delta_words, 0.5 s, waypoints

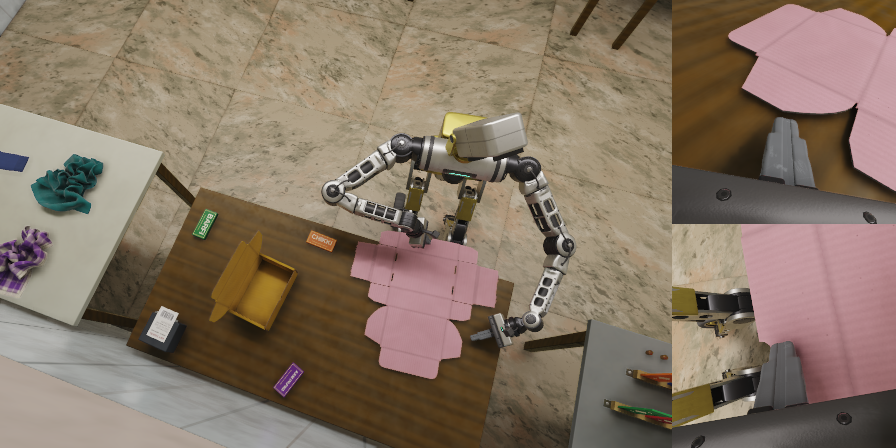R 269 1650 489, 46 88 -10, -22 0 -98, 0. L 411 1632 115, -87 45 -22, -21 7 97, 0. Base. Camera 2440, -5 94 33, 100 6 0

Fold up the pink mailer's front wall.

R left 1 down 13 near 1 tipaway 0 L left 56 down 6 near 22 tipaway 2 ccw 1 tipleft 8 B500500500
